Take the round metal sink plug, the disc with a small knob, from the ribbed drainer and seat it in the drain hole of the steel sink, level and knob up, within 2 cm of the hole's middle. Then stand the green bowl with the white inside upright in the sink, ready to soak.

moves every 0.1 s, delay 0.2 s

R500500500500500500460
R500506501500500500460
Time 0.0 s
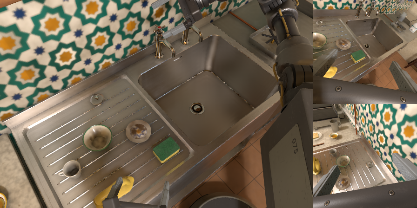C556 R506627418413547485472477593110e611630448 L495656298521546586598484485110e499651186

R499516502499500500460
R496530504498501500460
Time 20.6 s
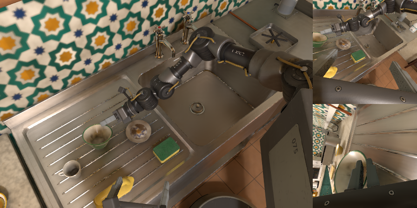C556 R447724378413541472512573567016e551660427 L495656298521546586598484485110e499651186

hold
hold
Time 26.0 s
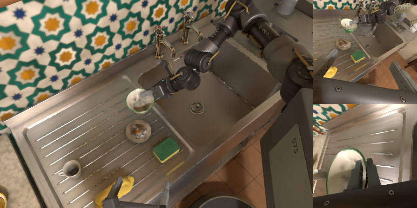C556 R493708406421560514548544576011e585639446 L495656298521546586598484485110e500651186

R548512534500513500500
R548514535500514500500
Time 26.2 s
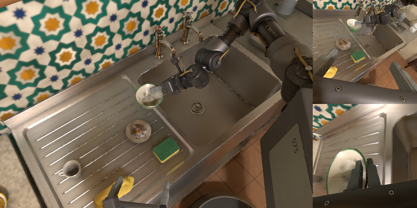C556 R502710413424561521554544572011e594639447 L495656298521546586598484485110e500651186

R547516535500514500500
R546518535500514500500
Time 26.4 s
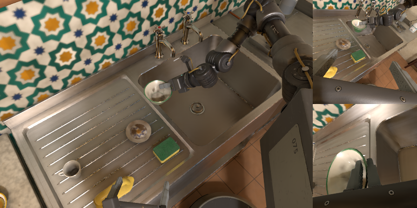C556 R512712419426561528561544566011e603638448 L495656298521546586598484485110e500651186

R545520535500514501500
R544522535500515501500
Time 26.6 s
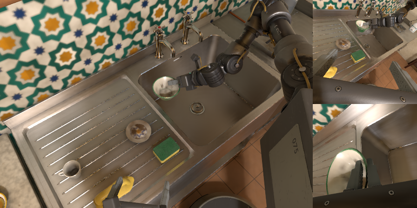C556 R522716426429562534567544560011e608637448 L496656298521546586598484485110e500651186

R543524535501515500500
R542526535501515500500
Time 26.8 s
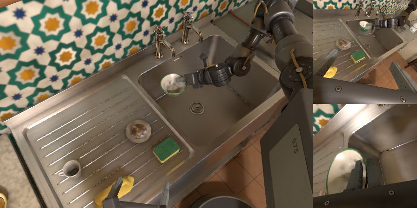C556 R532720434433561541573544553011e611637447 L495656298521546586598484485110e500651186

R541527533500515500500
R541529533500516500500
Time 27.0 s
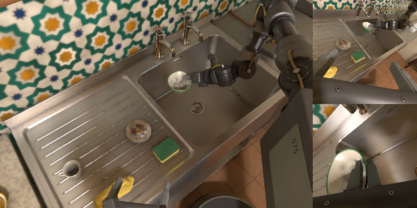C556 R541725441437561548578544545011e611639447 L495656298521546586598484485110e500651186

R540531532500516501500
R538533531500516501500
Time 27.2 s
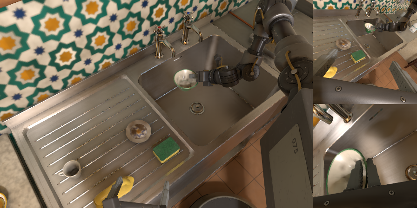C556 R549730448443561555582544537011e611640447 L495656298521546586598484485110e500651186

R537535531500515500500e497519496
R536537531501515500500e497520496
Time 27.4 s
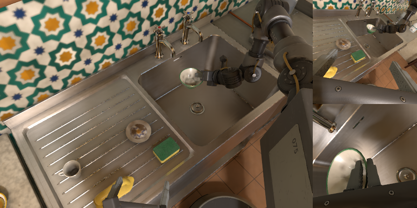C556 R558737455449561561586544528011e610643447 L495656298521546586598484485110e500651186

R535539529500515500500
R533541528500516500500
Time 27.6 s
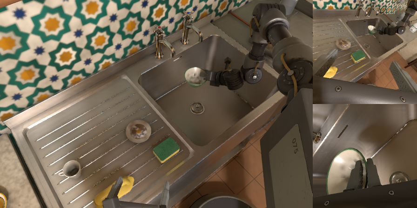C556 R566744461456560566588544518011e609647446 L495656298521546586598484485110e499651186

R531543527500516500500
R528544525500515500500
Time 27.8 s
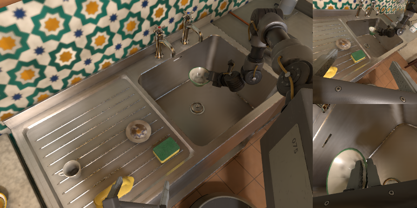C556 R573752467463560571589544510011e608651445 L495656298521546586598484485110e499651186

R525545523500513500500
R523547520500512500500
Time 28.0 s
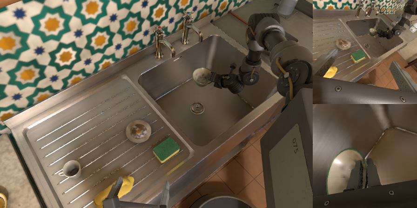C556 R580761473471560575590544500011e607656444 L495656298521546586598484485110e500651186

R519545516500511500500
R515542513500510500500
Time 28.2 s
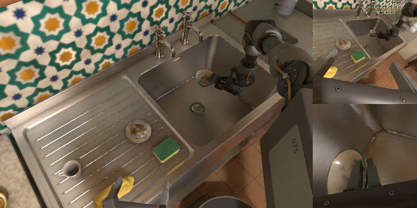C556 R585770478478560577589544492011e605662442 L495656298521546586598484485110e500651186

R511538509500507500500
R507534505500505500500
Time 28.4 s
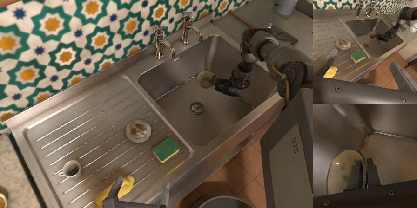C556 R589780482483559579589544486011e604670439 L495656298521546586598484485110e500651186

R504528502500503500500
R501523501500502500500
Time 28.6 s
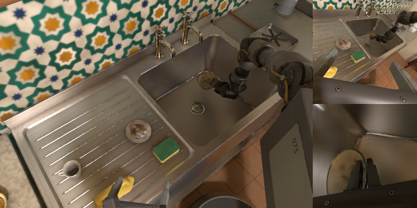C556 R592788484487559579588544481011e604678434 L495656298521546586598484485110e500651186

R500517500
R499512499
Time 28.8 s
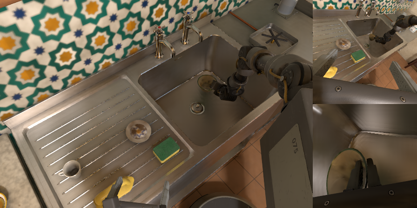C556 R593794485489560580588544479010e603685430 L495656298521546586598484485110e500651186

R500506499
hold
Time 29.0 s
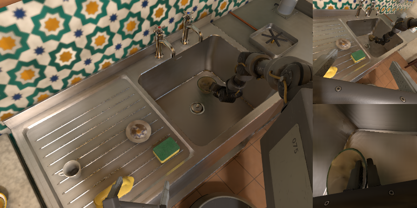C556 R593798485490560580588543479010e603689427 L495656298521546586598484485110e500651186

hold
hold
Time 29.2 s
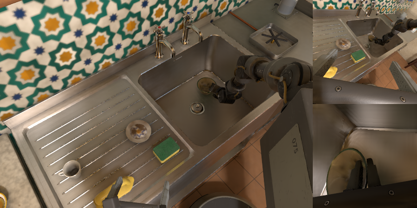C556 R593799485490559580587544478010e603691425 L495656298521546586598484485110e499651186

hold
R500500500501501500540
hold
R500500500500500500500
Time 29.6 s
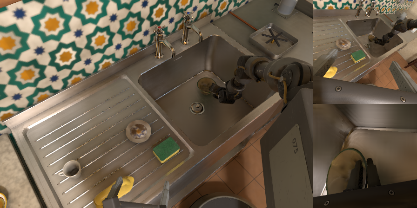C556 R593800485490560580587544478010e603691425 L495656298521546586598484485110e500651186

hold
hold
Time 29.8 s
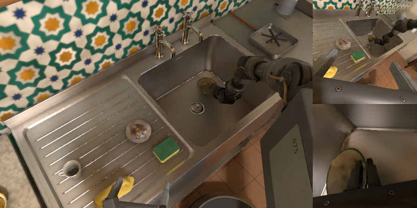C556 R593799485490559580587544478015e603691425 L495656298521546586598484485110e500651186

hold
R500499499
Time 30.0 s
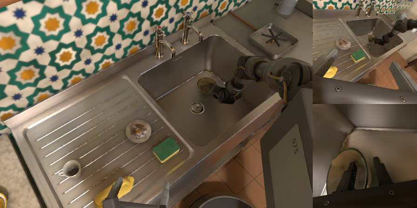C556 R593800485490559580587544478043e603691425 L495656298521546586598484485110e500651186

R500491495
R500481491
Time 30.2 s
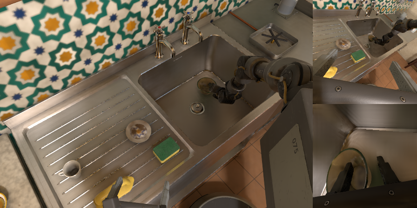C556 R593800485490559580587544478050e603691425 L495656298521546586598484485110e500651186

R501466488e501462528
R501455485
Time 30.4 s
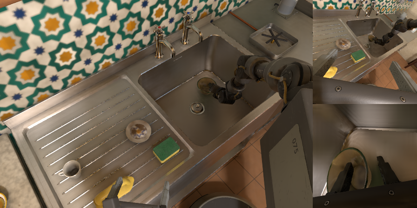C556 R593799484490559580587544478050e603690426 L495656298521546586598484485110e500651186

R499446489
R497443493
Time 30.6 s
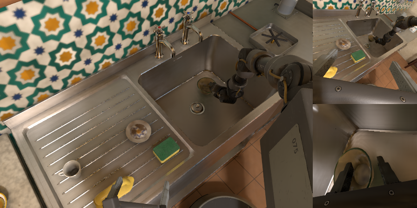C556 R593793482490559580587544478050e603683431 L495656298521546586598484485110e500651186

R494441499
R491441503499500500500
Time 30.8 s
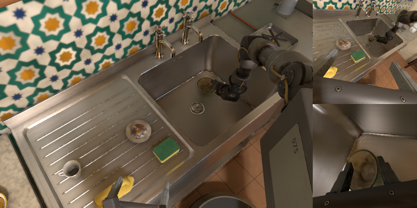C556 R593782479490559580587544478050e604672438 L495656298521546586598484485110e500651186

R489442507
R487443510
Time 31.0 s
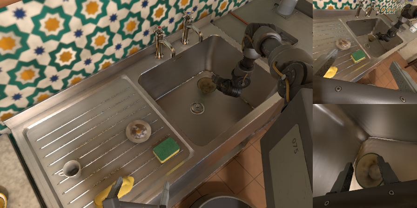C556 R592770478490559580587544478050e607661442 L495656298521546586598484485110e500651186

R486447510
R486452510499500501500
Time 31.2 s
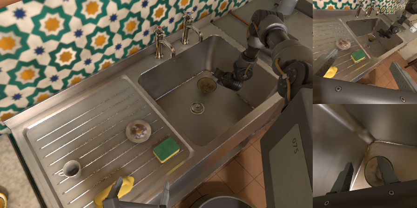C556 R590758480491560579587543477050e610650446 L495656298521546586598484485110e500651186

R489461509
R492471507
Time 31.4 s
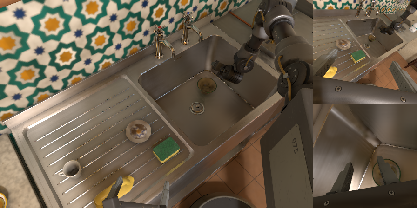C556 R587747482491560579587543477050e613640447 L495656298521546586598484485110e500651186

R495485504
R498495502
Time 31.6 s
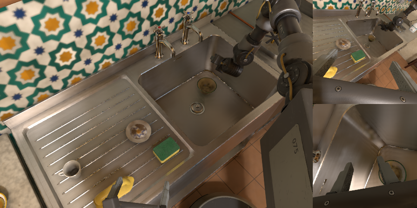C556 R585739483490561579587544477050e616632447 L495656298521546586598484485110e500651186

hold
hold
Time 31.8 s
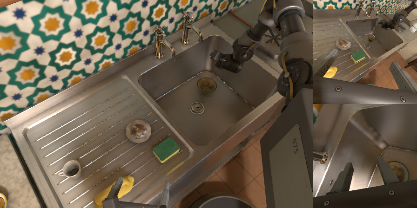C556 R583735484490561579587544477050e617629447 L495656298521546586598484485110e500651186

hold
hold
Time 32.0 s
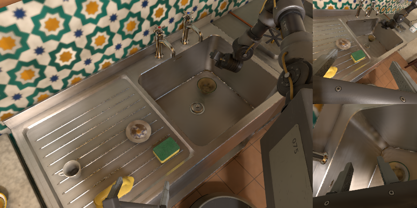C556 R583735484490561579587544477050e617629447 L495656298521546586598484485110e500651186

hold
hold
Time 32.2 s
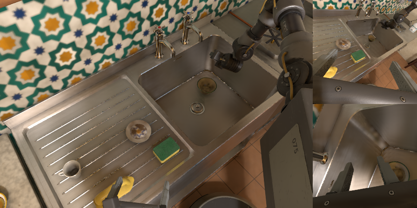C556 R583735485490561579587544477050e617629447 L495656298521546586598484485110e500651186

hold
hold
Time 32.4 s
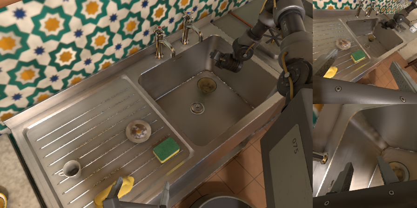C556 R583735484490561579587544477050e617629447 L495656298521546586598484485110e500651186

hold
hold
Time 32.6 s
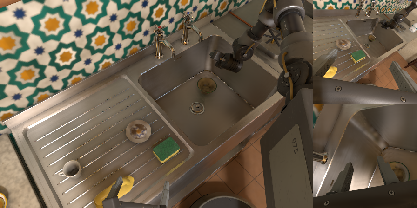C556 R583735484490561579587544477050e617629447 L495656298521546586598484485110e500651186

done
